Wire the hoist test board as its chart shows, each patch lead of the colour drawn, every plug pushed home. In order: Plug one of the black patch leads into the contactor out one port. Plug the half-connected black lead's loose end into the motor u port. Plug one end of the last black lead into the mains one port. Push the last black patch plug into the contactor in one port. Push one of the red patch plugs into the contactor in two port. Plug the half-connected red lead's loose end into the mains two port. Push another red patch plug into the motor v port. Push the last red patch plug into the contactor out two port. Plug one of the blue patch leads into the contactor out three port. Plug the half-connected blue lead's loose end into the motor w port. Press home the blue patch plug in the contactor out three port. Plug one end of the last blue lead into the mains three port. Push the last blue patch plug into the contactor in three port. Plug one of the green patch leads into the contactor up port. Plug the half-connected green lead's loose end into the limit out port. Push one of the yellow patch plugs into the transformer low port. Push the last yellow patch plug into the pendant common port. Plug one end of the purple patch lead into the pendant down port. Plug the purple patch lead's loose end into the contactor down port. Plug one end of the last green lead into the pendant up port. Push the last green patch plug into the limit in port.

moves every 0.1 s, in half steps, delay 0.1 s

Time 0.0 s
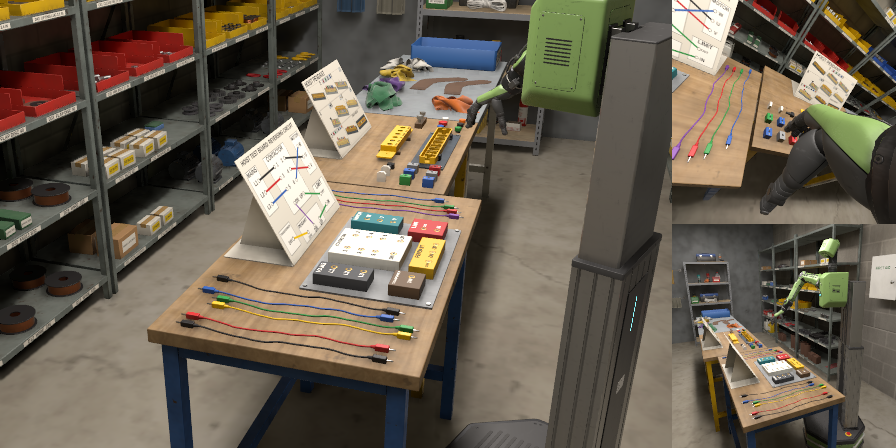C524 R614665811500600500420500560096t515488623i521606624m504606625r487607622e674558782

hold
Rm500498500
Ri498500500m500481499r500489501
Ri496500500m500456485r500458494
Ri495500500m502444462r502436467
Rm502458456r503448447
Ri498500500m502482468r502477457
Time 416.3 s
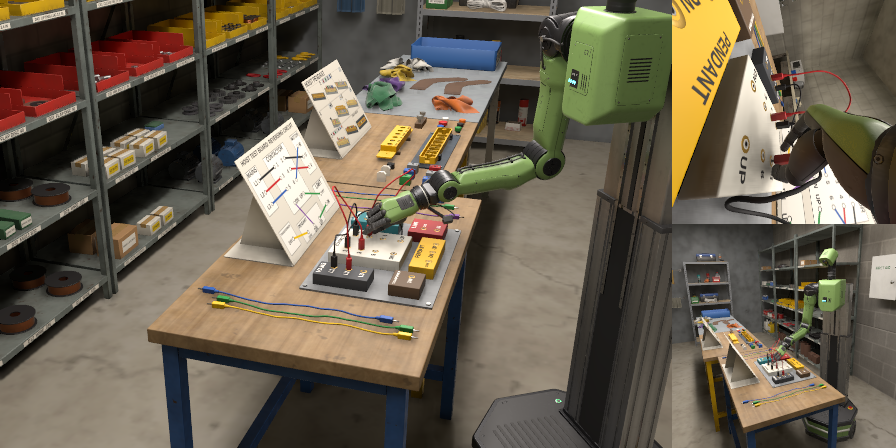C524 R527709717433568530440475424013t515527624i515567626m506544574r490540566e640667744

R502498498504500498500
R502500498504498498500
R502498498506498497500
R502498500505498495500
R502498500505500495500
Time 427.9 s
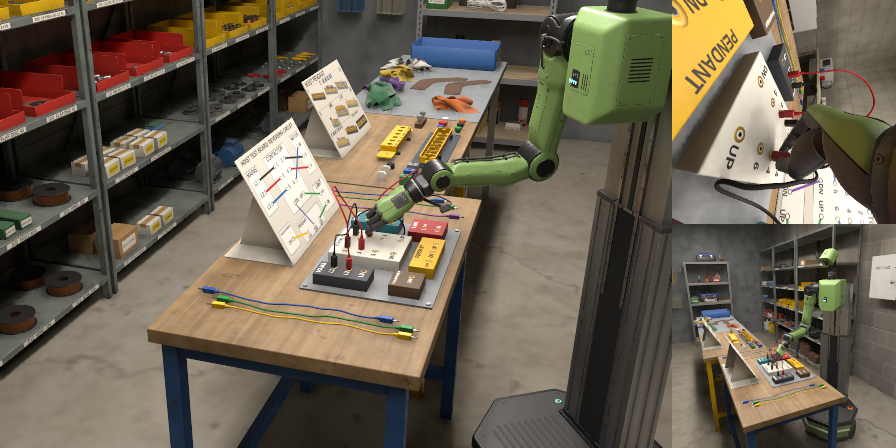C524 R526709718443572540440498420000t514538623i516559625m506545562r490543556e635667741

hold
hold
hold
R502508504502500498500
R498500502500500500500
R498500502t504521491i504477490m500499503r500499502
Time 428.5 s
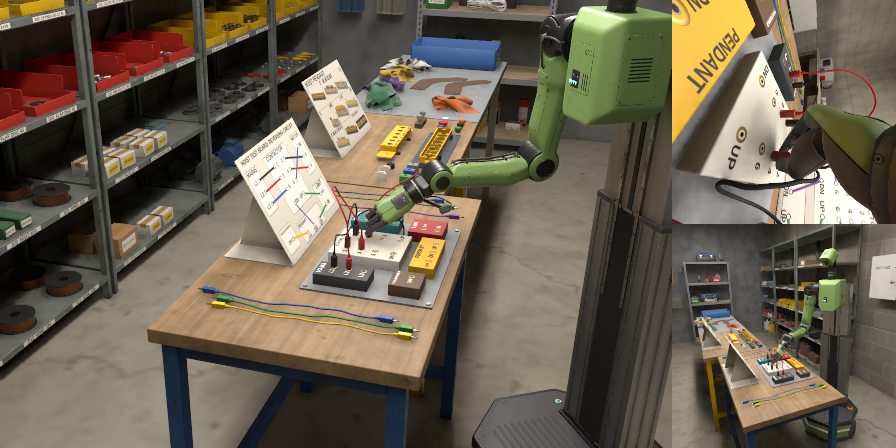C524 R526709718443572540440497420000t514538624i516559625m506545562r490543556e635667741

Rt501504498i501494497m500500505r500499505
Rt500491501i498506500m500499510r500496507
Rt500489501i497507500m500500506r500498507
Rt500489501i498507500r500499506
Rt500495500i499504500m500500502r500501505
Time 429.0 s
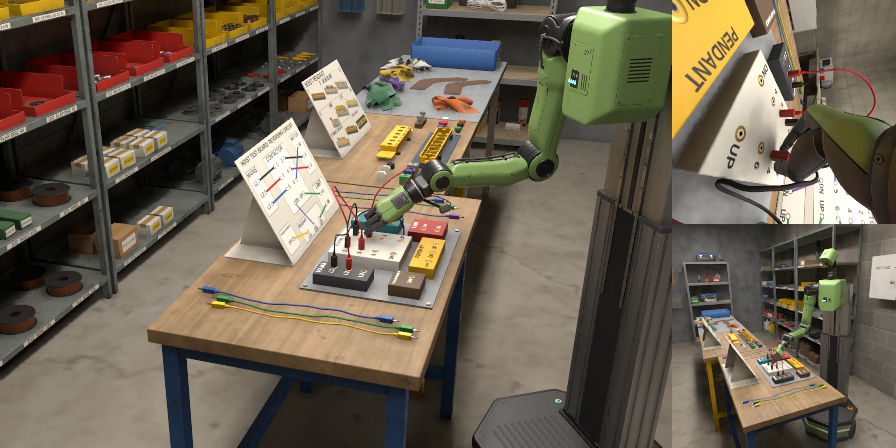C524 R526709718443572540440497420010t515530624i515565625m506544571r490540563e635667742

Rt500499500i500501500
R500498498
R500494498i500499500m500500501
R502486496m500500501
R503480496
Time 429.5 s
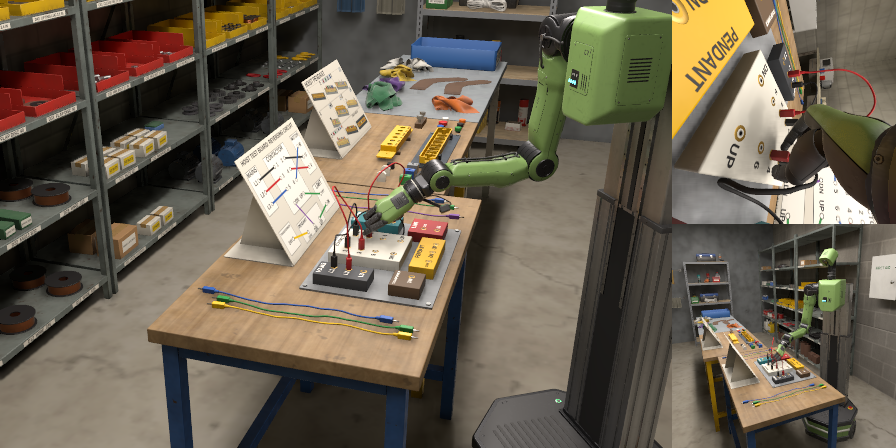C524 R526708718443572540440497420014t515527624i515567625m507544573r490540567e636667742

R507474495
R509468493r500500499
R509462493498500502500
R509460493
R511460493500498502500
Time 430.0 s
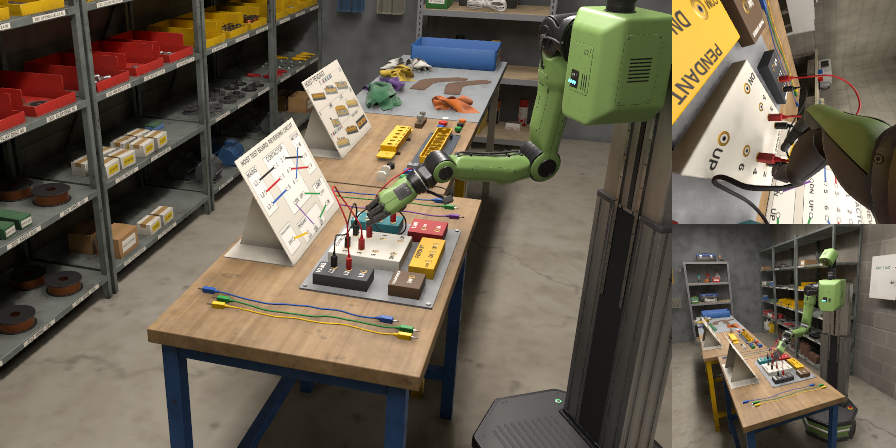C524 R528700716443572539440496420013t515527624i515567625m507544574r490540567e637667742

R511458491
R511456491
R511454493498500502500
R511456493
R513456492498498502500
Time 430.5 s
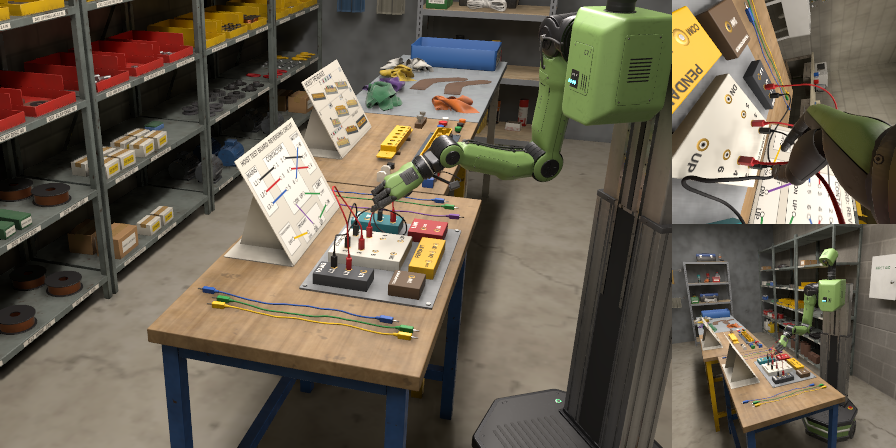C524 R531689714441571538441495419013t515527624i515567625m507544574r490540567e639667741

R513456492500498504500
R515458492498498504500
R520462496497498506500
R530468498495498509500
R541472503491498511500
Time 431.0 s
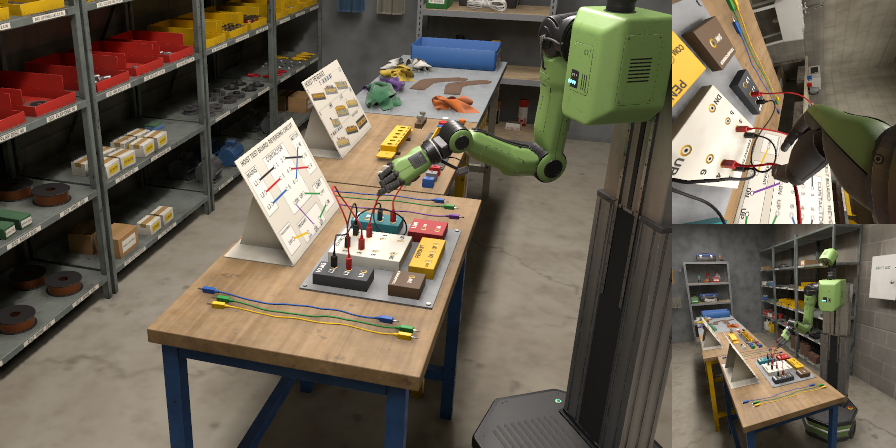C524 R536678712437569536443491418013t515527624i515567625m507544574r490540567e643667741

R549474504490498513500
R555478505488498516500
R553480506488498514500
R547482504487498512500
R534486502491498509500
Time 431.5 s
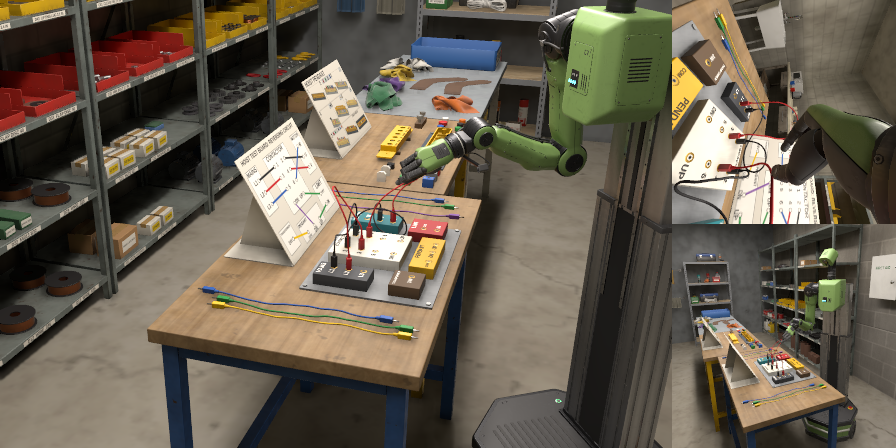C524 R548671713429565528446476419013t515527624i515567625m507544574r490540567e660664749

R526490501493498507500
R514494500497498504500
hold
hold
hold
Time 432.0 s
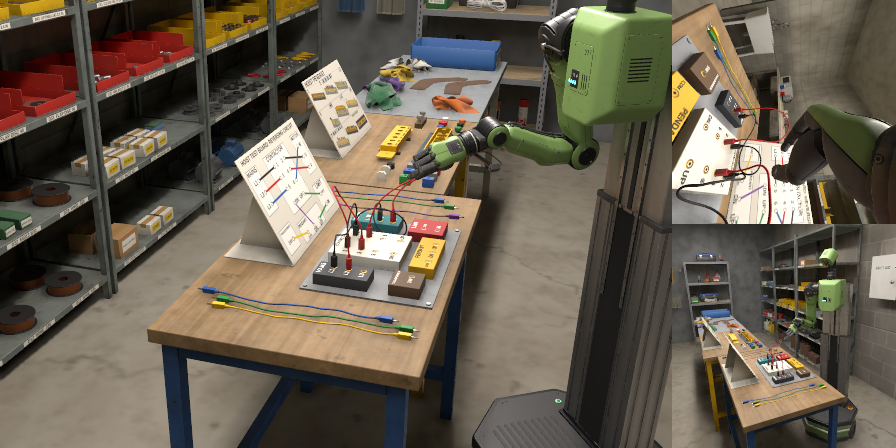C524 R553669713426562524449470419013t515527624i515567625m507544574r490540567e664662751

hold
hold
R500502498
hold
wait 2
B500500501
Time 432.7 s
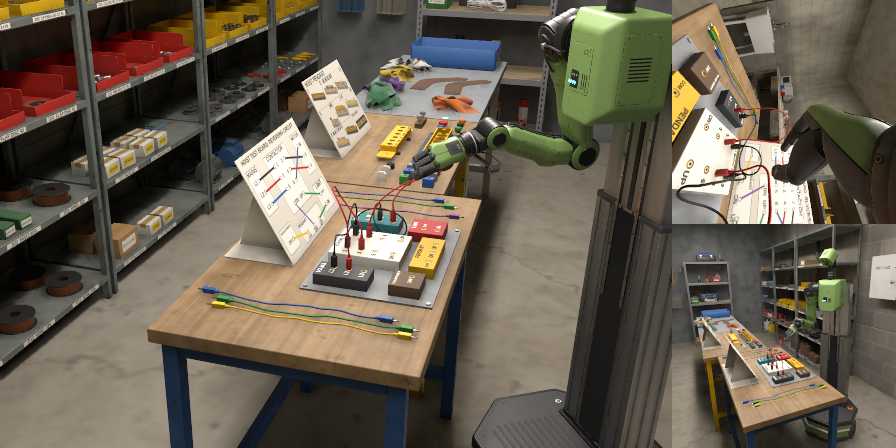C524 R553670713426562525449471419013t515527624i515567625m507544574r490540567e664662751

B500500508
B500500521
B500500536
B500500550
B500500561
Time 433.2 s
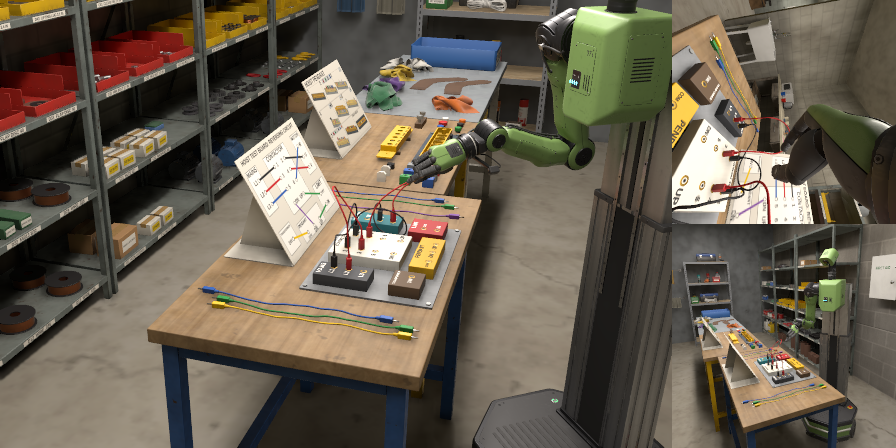C524 R552670702424562518456470415013t515527624i515567625m507544574r490540567e659662750

R500500496 B500500569
B500500574
R500500498500500500500 B500500576
B500500574
B500500568
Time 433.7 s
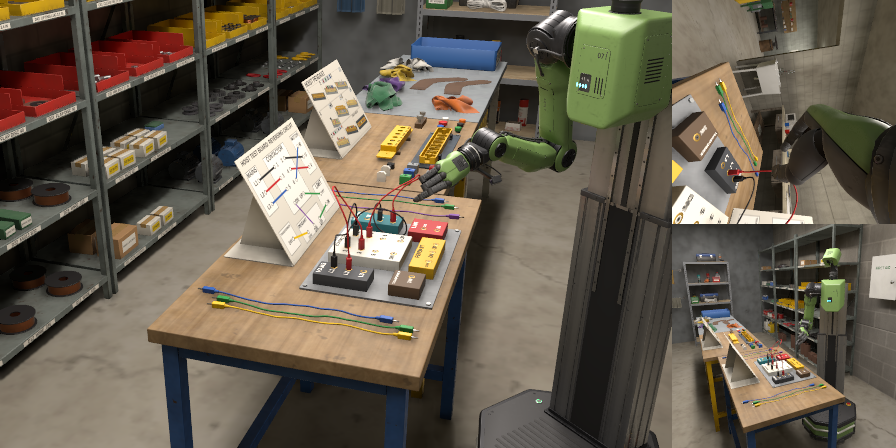C524 R554670670422562497480471407013t515527624i515567625m507544574r490540567e645662744

B500500560
B500500550
B500500536
B500500521
R500500504 B499500509
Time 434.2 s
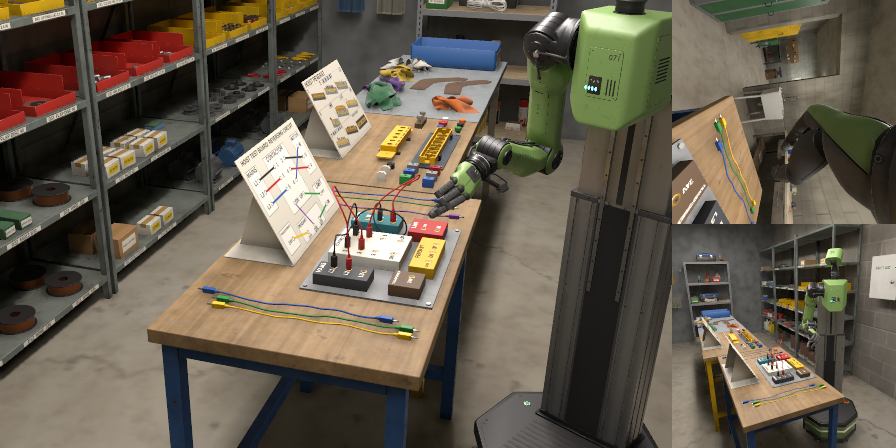C524 R559670652423562485495471405013t515527624i515567625m507544574r490540567e637662740

B493500507
B485500514
B475499525
B466499534
R504498500 B457498542
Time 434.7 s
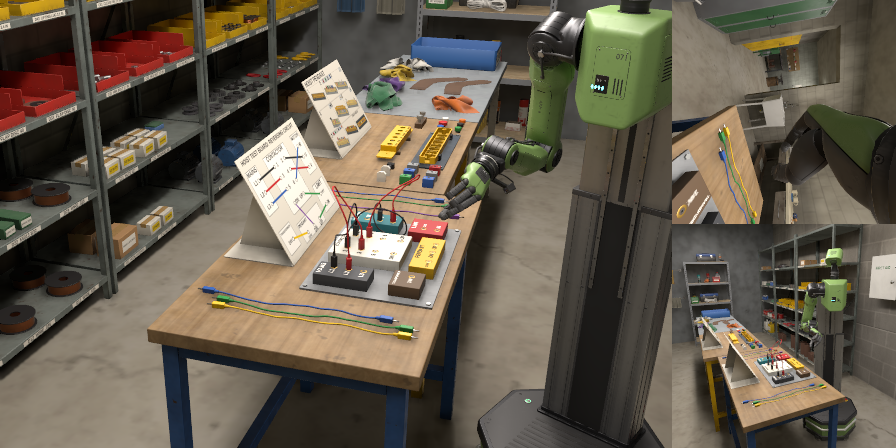C524 R568670652425563479502471404013t515527624i515567625m507544574r490540567e640662745

R502498501 B450498549
B443497557
B438497561
B434496566
R502500501 B431496570
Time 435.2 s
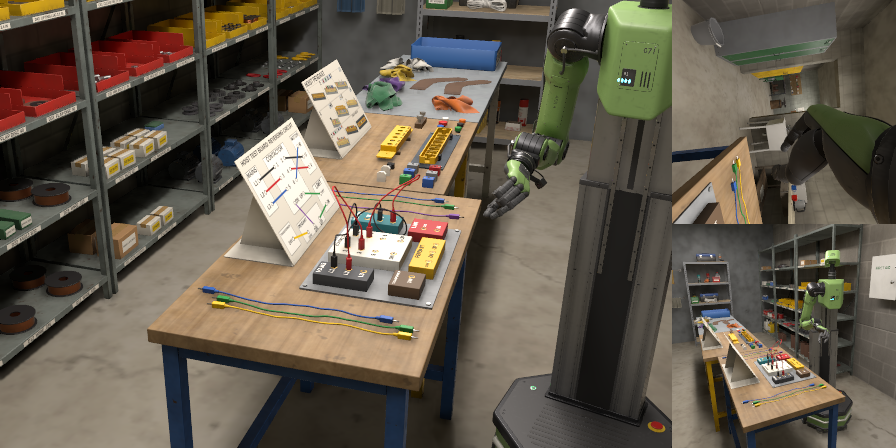C524 R598670655431562464522471407013t515527624i515567625m507544574r490540567e649662762

B429495572
B428495572
B428495571
B431495568
B434496565
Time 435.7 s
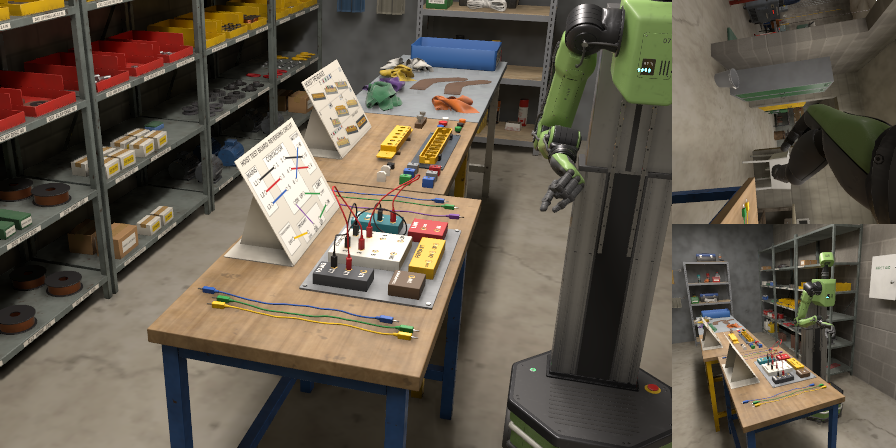C524 R633670668442562447546471416013t515527624i515567625m507544574r490540567e655662784

R497500500 B439496559
B444497555
B451497548
B459498540
B467498532
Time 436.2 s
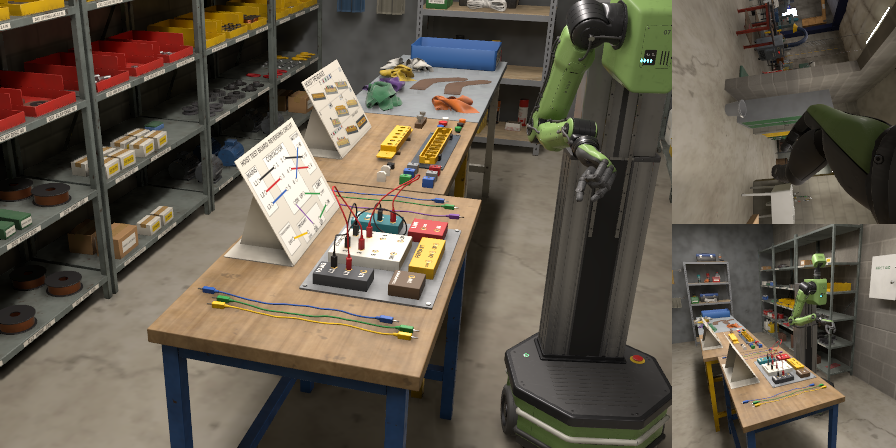C524 R656669684454562437561470426013t515527624i515567625m507544574r490540567e654662801

B476499523
B485499514
R497502499
hold
hold
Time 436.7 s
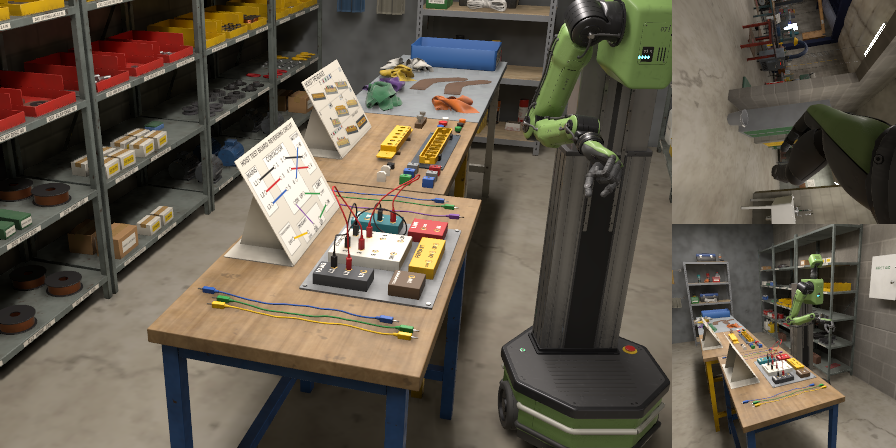C524 R660670689457562435564470429013t515527624i515567625m507544574r490540567e653662806

hold
hold
hold
hold
hold
